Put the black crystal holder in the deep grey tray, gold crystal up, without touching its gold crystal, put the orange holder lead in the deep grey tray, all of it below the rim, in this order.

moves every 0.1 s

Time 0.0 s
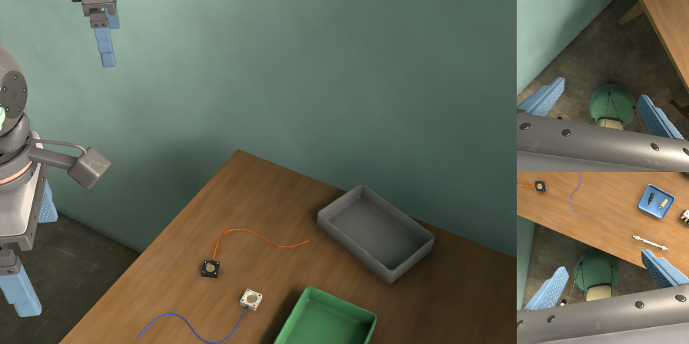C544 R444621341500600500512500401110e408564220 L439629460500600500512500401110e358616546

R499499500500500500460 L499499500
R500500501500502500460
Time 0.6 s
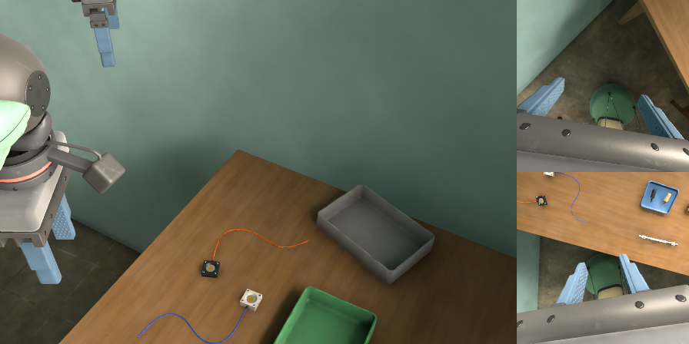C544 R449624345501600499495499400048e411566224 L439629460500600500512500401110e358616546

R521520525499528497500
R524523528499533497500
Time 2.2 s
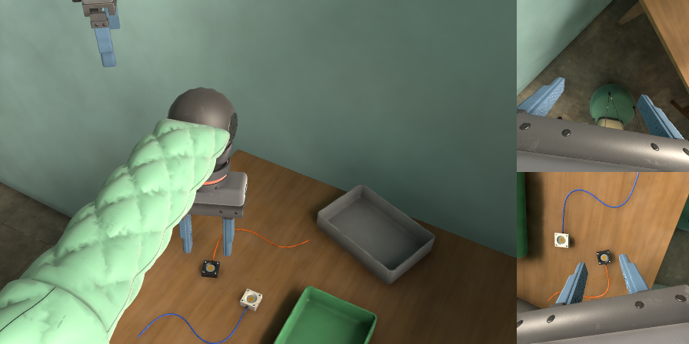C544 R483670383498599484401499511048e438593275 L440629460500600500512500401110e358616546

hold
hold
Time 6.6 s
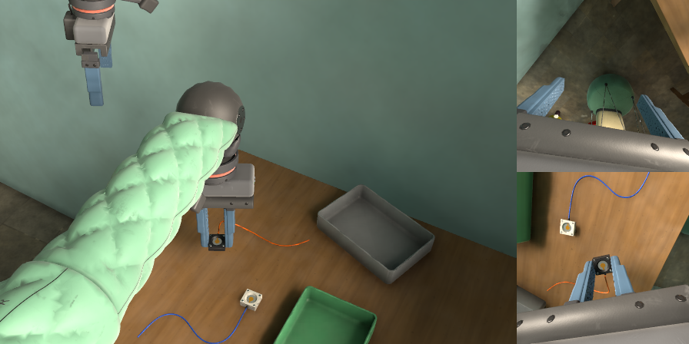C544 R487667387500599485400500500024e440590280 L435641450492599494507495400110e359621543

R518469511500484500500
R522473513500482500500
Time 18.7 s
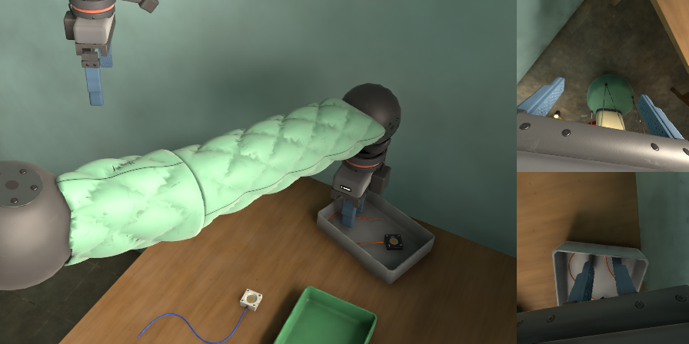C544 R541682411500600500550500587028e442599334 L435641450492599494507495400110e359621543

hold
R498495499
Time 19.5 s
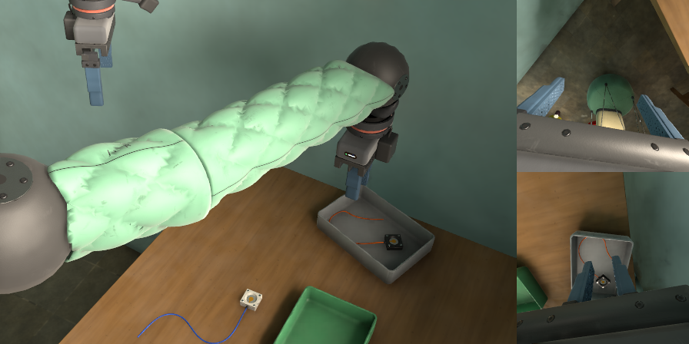C544 R541663411500600500550500587028e445591328 L435641450492599494507495400110e359621543

R498454499e502486509
R499464499
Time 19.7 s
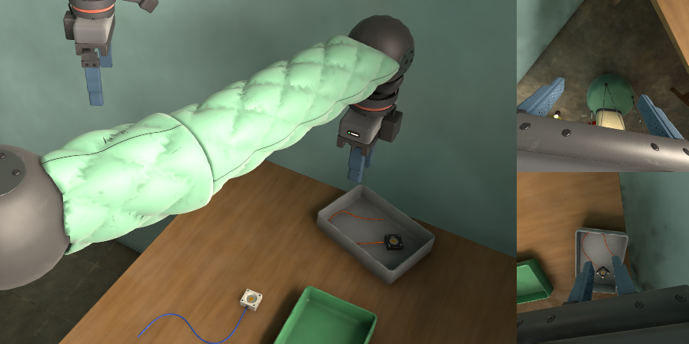C544 R541654411500600500550500587028e446586326 L435641450492599494507495400110e359621543

R498477499
R498486499
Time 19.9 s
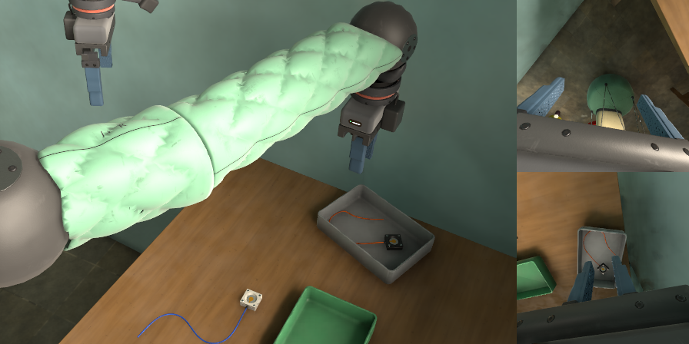C544 R541650411500600500550500587028e446585325 L435641450492599494507495400110e359621543

hold
R499497499
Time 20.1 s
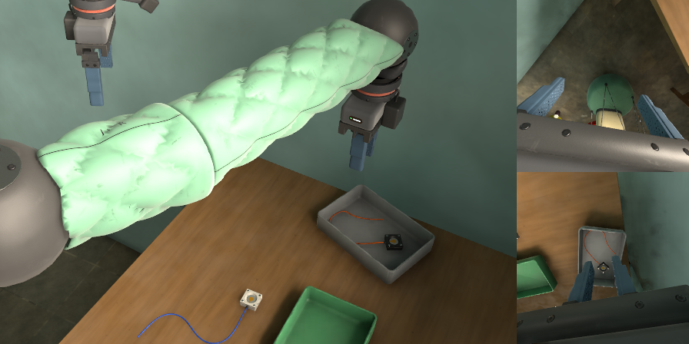C544 R541649411500600500550500587028e446584325 L435641450492599494507495400110e359621543

hold
hold
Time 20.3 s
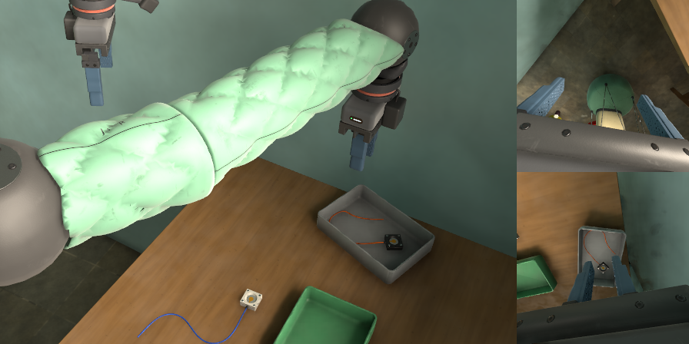C544 R541649411500600500550500587028e446584325 L435641450492599494507495400110e359621543

hold
hold
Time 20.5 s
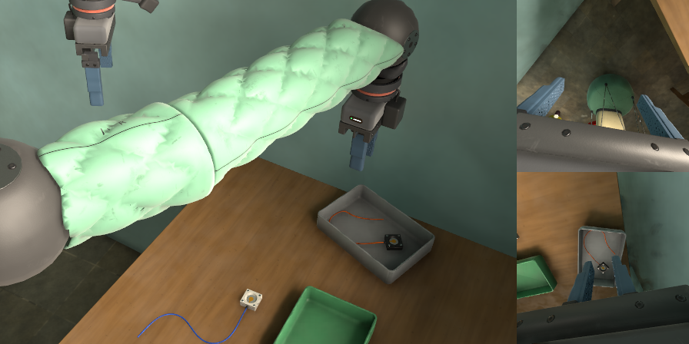C544 R541649411500600500550500587028e446584325 L435641450492599494507495400110e359621543

hold
hold
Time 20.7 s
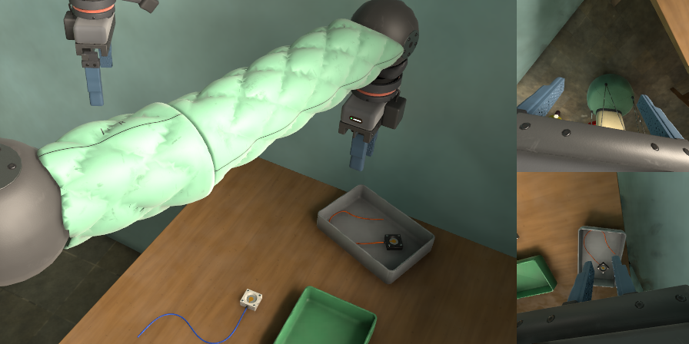C544 R541649411500600500550500587028e446584325 L435641450492599494507495400110e359621543

hold
hold
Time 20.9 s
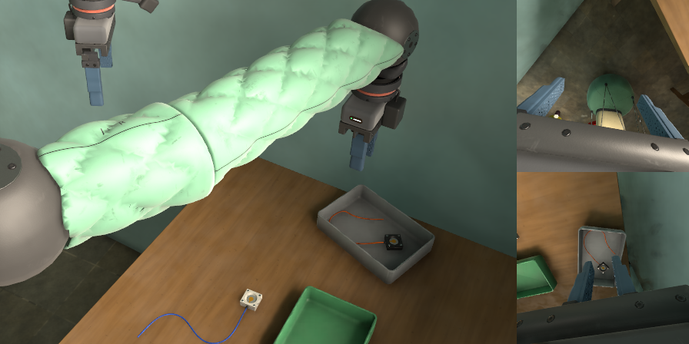C544 R541649411500600500550500587028e446584325 L435641450492599494507495400110e359621543

done
